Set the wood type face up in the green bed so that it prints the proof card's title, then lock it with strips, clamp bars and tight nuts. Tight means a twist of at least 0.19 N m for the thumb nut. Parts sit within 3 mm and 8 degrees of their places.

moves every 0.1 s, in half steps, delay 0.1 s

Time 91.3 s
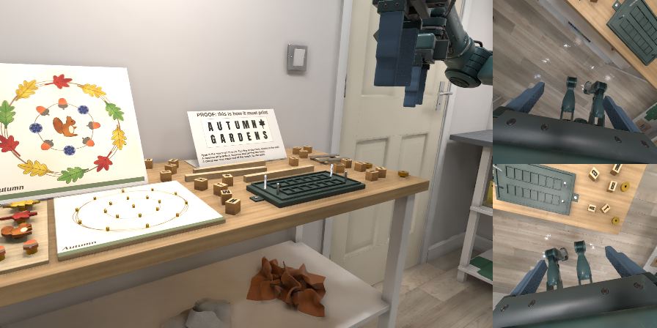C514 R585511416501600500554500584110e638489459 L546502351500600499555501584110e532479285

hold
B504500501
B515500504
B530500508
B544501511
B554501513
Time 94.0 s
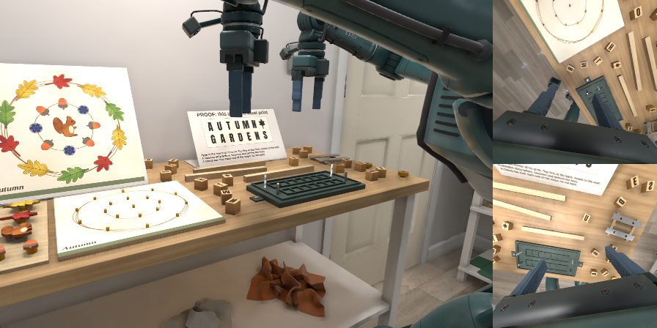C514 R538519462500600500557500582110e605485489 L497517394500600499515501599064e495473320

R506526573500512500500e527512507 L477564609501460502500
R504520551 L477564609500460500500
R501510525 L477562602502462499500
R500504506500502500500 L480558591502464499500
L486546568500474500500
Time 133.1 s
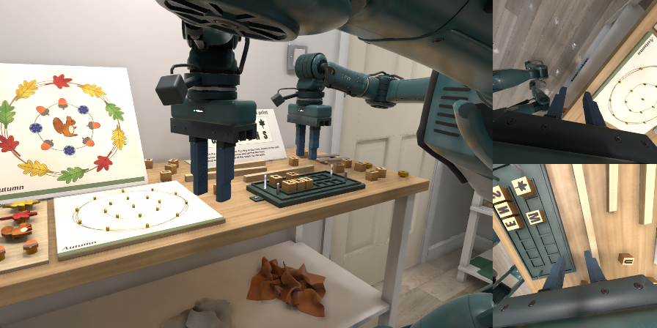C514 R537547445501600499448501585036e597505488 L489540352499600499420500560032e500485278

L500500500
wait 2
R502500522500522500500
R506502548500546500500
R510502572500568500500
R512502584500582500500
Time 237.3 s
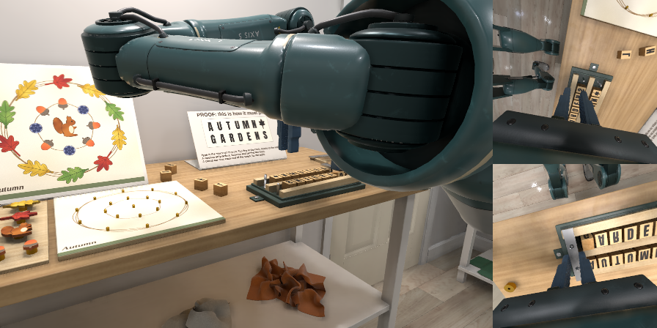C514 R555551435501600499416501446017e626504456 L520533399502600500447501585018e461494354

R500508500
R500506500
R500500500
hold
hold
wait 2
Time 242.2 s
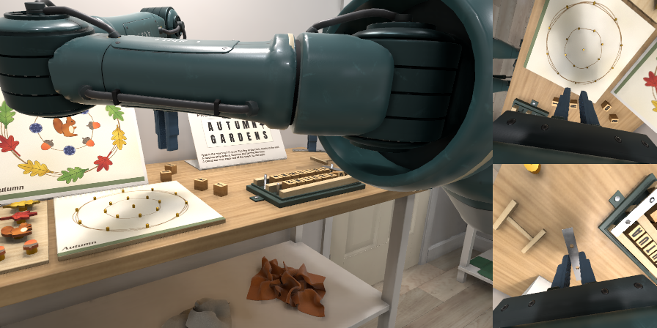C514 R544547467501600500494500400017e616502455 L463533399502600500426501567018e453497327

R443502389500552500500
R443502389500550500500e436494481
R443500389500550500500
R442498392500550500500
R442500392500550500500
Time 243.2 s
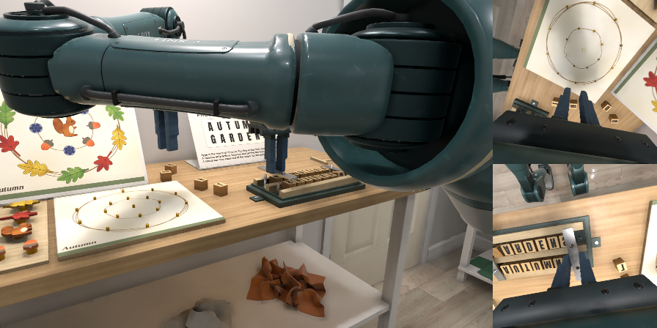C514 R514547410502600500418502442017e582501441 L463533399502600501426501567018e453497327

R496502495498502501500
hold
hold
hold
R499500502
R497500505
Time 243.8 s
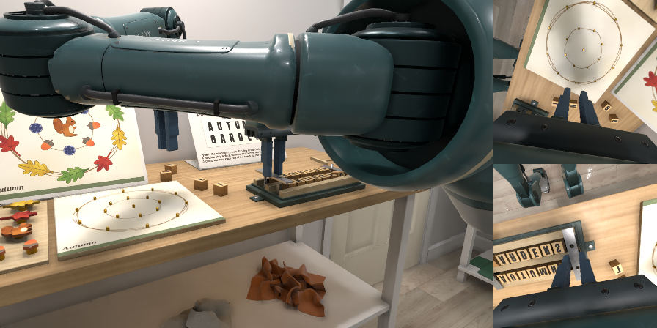C514 R513548408501600499416501446017e580501440 L463533399502600501426501567018e453497327

R497500503
R498500501
R500504500
R500508500
R500512500
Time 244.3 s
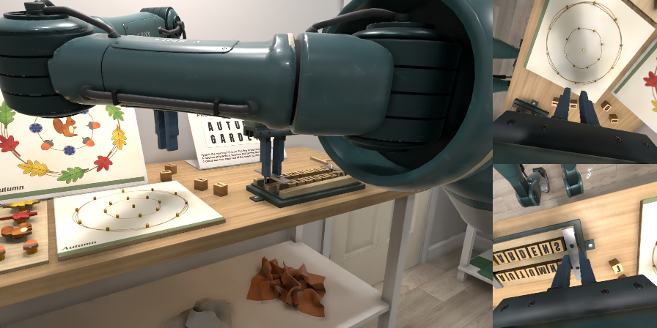C514 R512548408501600499416501446017e580501440 L463533399502600501426501567018e453497327

R500512500
R500510500
R500510500
R500510500
R500510500
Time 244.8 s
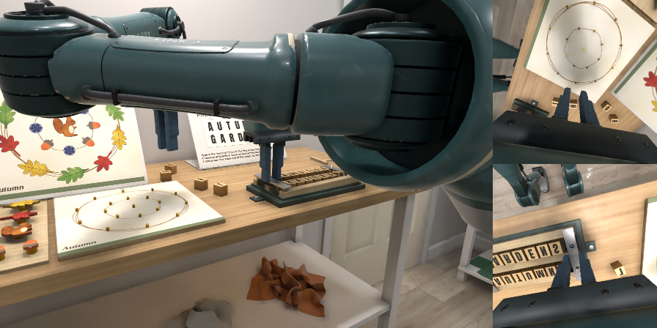C514 R512551408501600499416501446017e580503440 L463533399502600501426501567018e453497327

R500506500
hold
hold
R498502501500500500515
R498502499500500500504
hold
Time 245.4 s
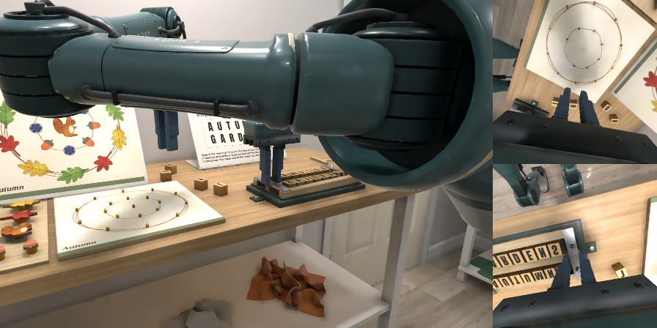C514 R512553408501600499416501446017e580504440 L463533399502600501426501567018e453497327

R500498500
R500488500
R500476500
R500464500
R502460501500496500500
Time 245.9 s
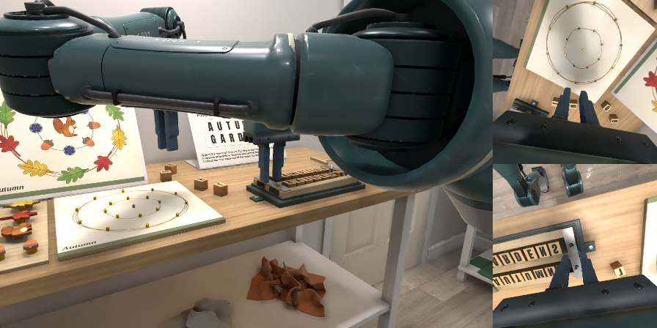C514 R512551408501600499416501445021e580502439 L463533399502600501426501567018e453497327

R519474507500480500500
R536492517500458500500
R556500528499438498500
R568500533499424498500
R574500535500416500500
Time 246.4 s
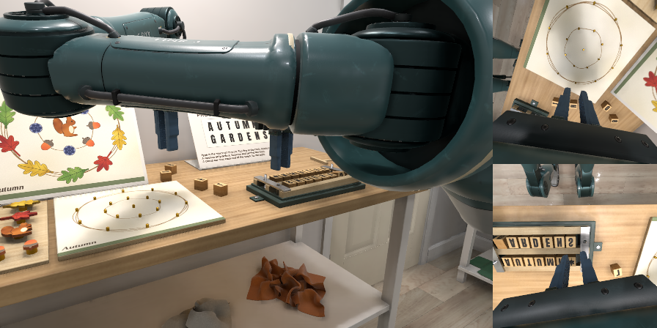C514 R517545410501600500429500429021e586500444 L463533399502600501426501567018e453497327

R574502535498414501516
R573502535498414499500
R573502535499416498500
R573500535500416500500e578490524 Le500500500
R570502532500418500500e578482519
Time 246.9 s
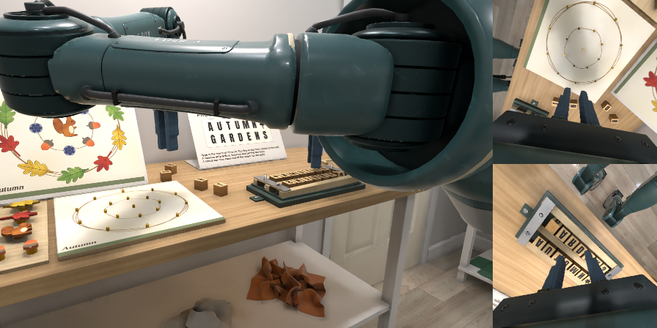C514 R538545421501600500505499400037e605502453 L463533399502600501426501567018e453497327

R555504526500434500500
R540506518499454498500
R519504509499476498500
R507502502
hold
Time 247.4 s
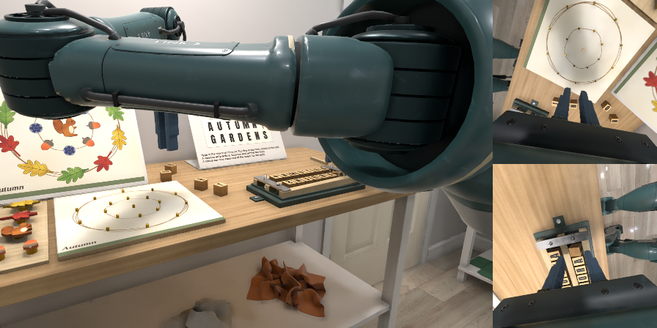C514 R551546426501600500554499416037e620500456 L463533399502600501426501567018e453498327

R500500500
R500502500
R502512499500502500500
R504522499498504501500
R502524501
R501520502
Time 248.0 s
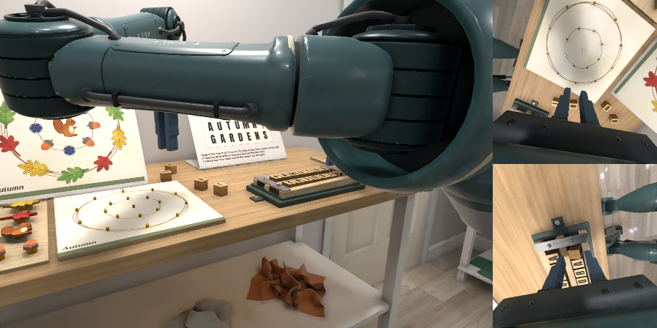C514 R552549426501600499553499415037e621502456 L463533399502600501426501567018e453498327

R500516500
R500512500499500498463
hold
R498502501
hold
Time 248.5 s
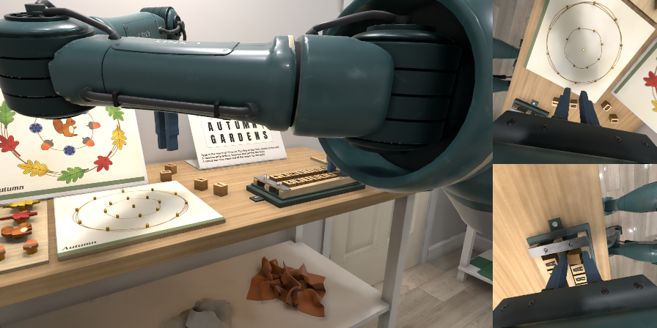C514 R552552426502600498553498415024e621503456 L463533399502600501426501567018e453498327

R498504501
R500496500
R500488500
R500476500
R500468500
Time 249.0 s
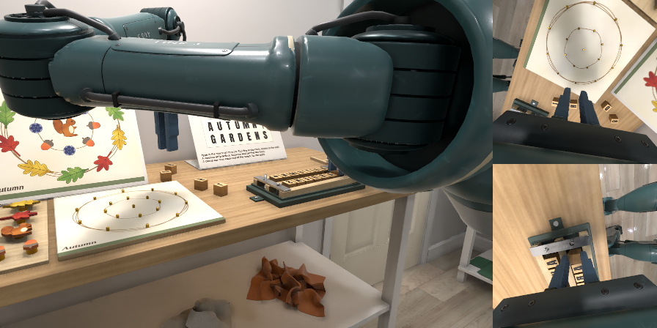C514 R552551426502600498553498415022e621503456 L463533399502600500426501567018e453498327

R500464500
R499466504500504500500
R497478532500522500500
R493490569500546500500
R489498605500568500500
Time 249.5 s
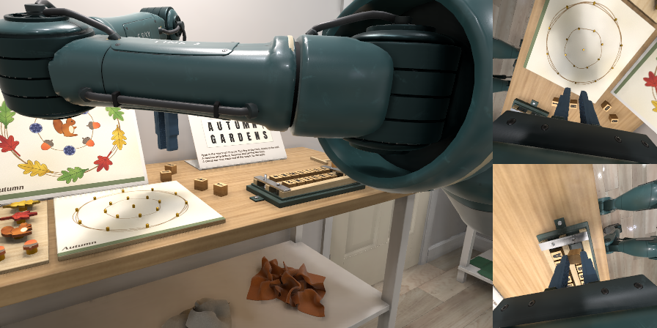C514 R552543429501600499547498412022e621499456 L463533399502600501426501567018e453498327

R486498627502582499500
R487498637502590499500
R487502635502588499500
R487512620502578499500
R489524599504566499500
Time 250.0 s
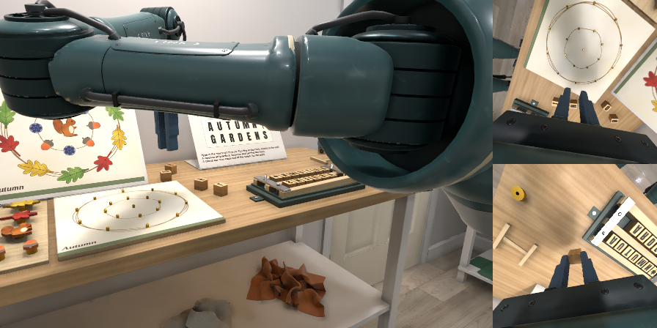C514 R549543461501600497477498403022e622498456 L463533399502600501426501567018e453498327

R493540562504542499500
R497548532502520501500
R497542511502508501500
R499530502
R498514499
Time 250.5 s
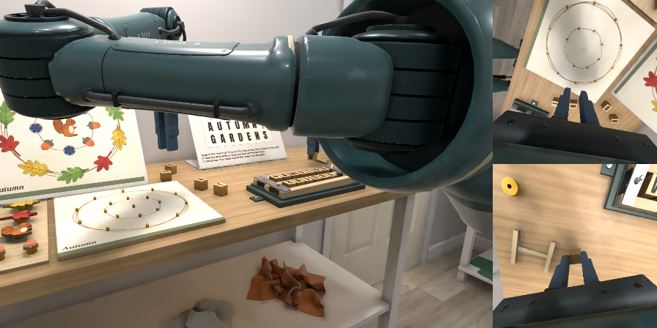C514 R547552476501600499445500416022e619502456 L463533399502600501426501567018e453498327

hold
hold
R500502500
R500504500
R500508500
R500510500
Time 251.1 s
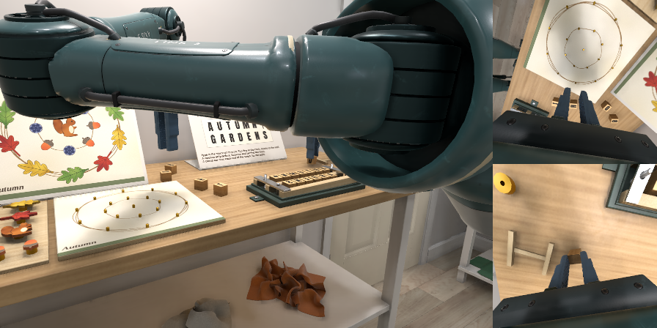C514 R547554476501600499445500416022e619503456 L463533399502600501426501567018e453498327

R500510500
R500510500
R500500500
hold
hold
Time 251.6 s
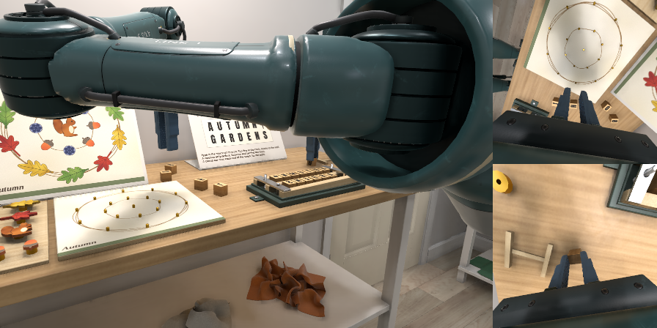C514 R547556476501600499445500416022e619504456 L463533399502600501426501567018e453498327

hold
hold
hold
R500500500500500500515
hold
hold
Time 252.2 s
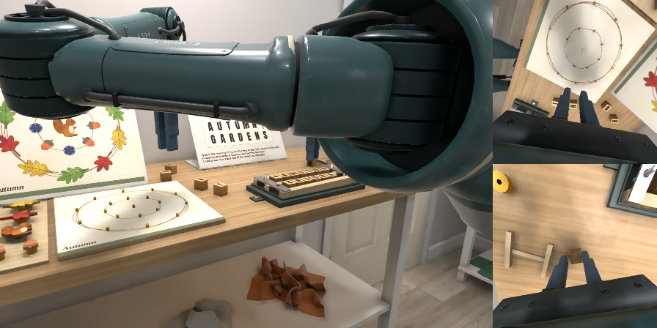C514 R547556476501600499445500416032e619504456 L463533399502600501426501567018e453498327

hold
R500496500500498500500
R500478500503488497500
R500464500510472491500
R500468500519444480500
R500480500525422472497
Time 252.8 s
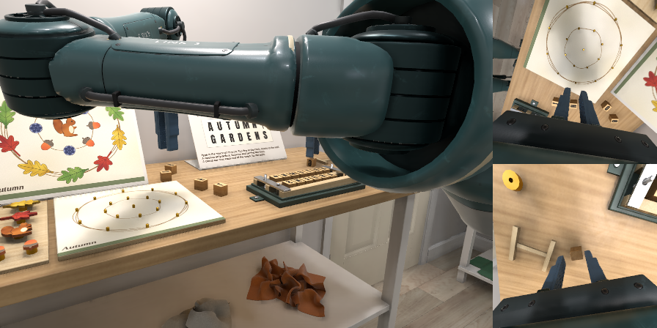C514 R547552476504600502453504412037e618501456 L463533399502600501426501567018e453498327

R500488500523414464500
R500492500521414457500
R500496500517416451500
R499496498514418446500e463470486
R499498498510422441500e453460480
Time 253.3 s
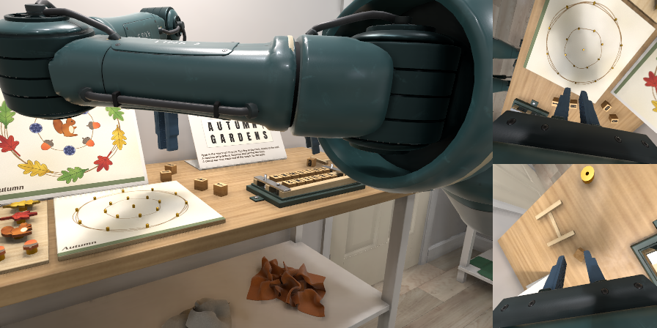C514 R547548476522593529523524406034e609495454 L463533399502600500426501567018e453498327

R499500498508428440500
R499506498504444449500e458468479
R500510500500464465500
R500506500499482482500
hold
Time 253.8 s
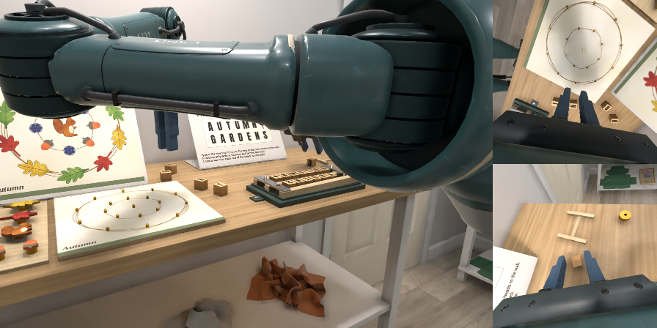C514 R547549476538574555582500443034e599486449 L463533399502600501426501567018e453497327

R500500500500500500500
hold
R498502501500500500500
R495512497500492500500
R493522496501486502500
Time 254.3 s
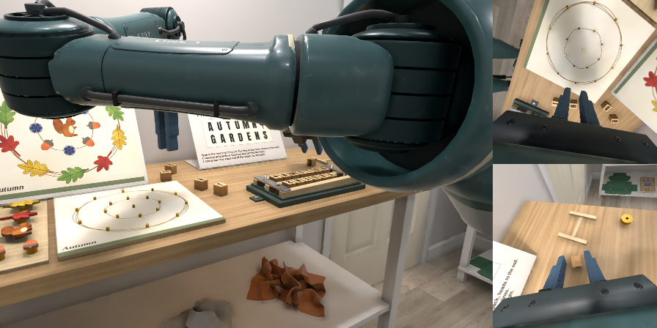C514 R547549476539573556584498445034e598487449 L463533399502600501426501567018e453497327

R495528497
R498528501
R500524500
R500518500500500500466
hold
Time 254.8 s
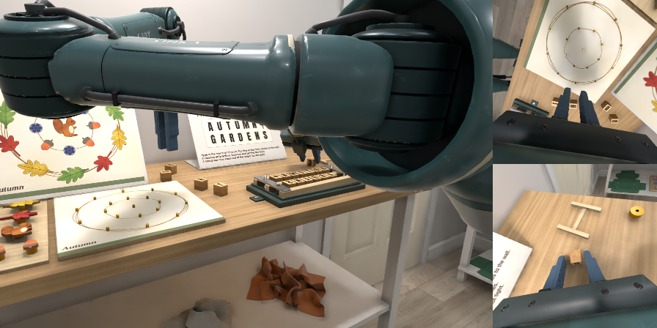C514 R546556475534574558587499450034e598490449 L463533399502600501426501567018e453497327

hold
R500500500
hold
hold
R500496500
R500476500
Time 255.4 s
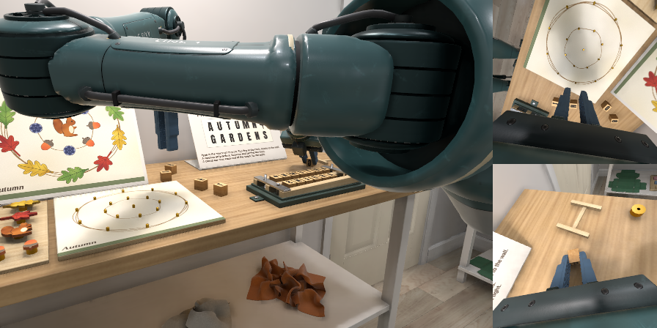C514 R546557475534574558587499451019e598490449 L463533399502600501426501567018e453497327

R500458500495500504500
R500452500475500515500
R501460498456502529500
R501476498441504540500
R499492496432504547500
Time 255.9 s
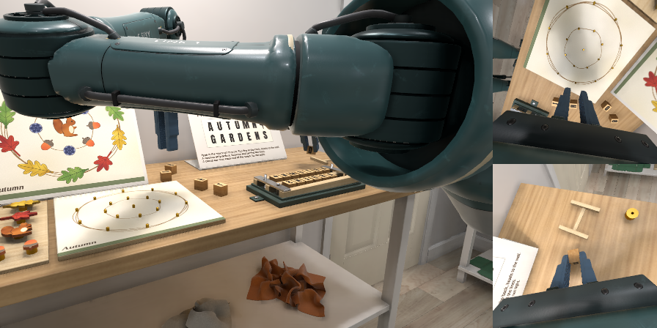C514 R546548475526585545587500450019e606486451 L463533399502600501426501567018e453497327

R499500496426506548500
R498500494426506548500
R498500494428504546500
R497502497427504544500
R499508496425504544500
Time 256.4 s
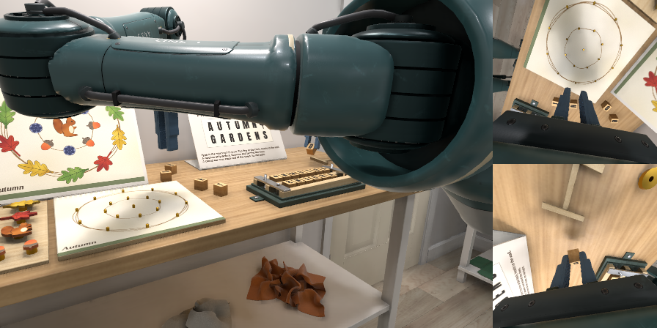C514 R545547474482596476583502444019e623496456 L463533399502600501426501567018e453497327

R499516498431504541500
R502528499452502528500
R499536498473502516500
R499534498
R498524501498500501500
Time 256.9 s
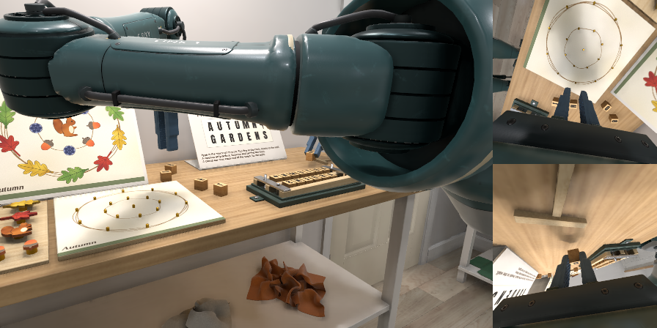C514 R545553473458568440581498442019e624512456 L463533399502600501426501567018e453497327

R498512501
hold
hold
hold
R500502500
R500506500
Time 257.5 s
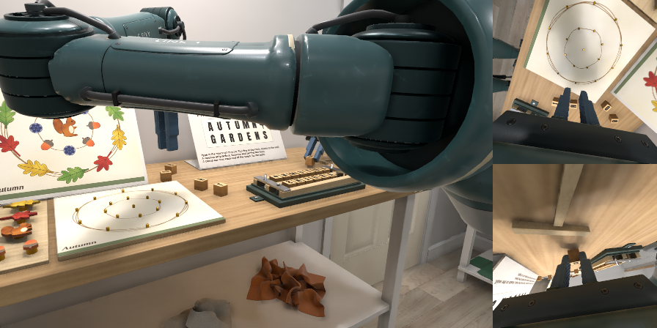C514 R545555473459568440581498442019e623513455 L463533399502600501426501567018e453497327

R500510500
R500510500
R500508500
R500508500
R500512500
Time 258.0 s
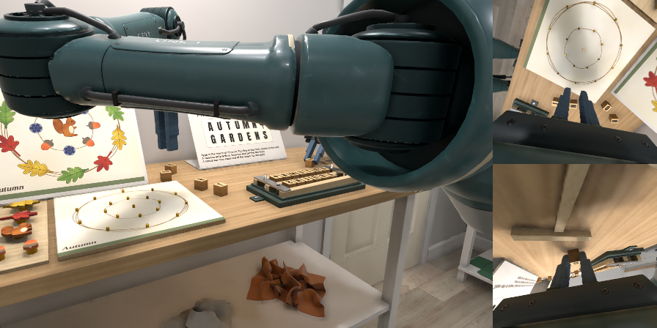C514 R545557473459568440581498442019e623514455 L463533399502600501426501567018e453497327

R500500500
hold
hold
hold
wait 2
R500500500500500500515
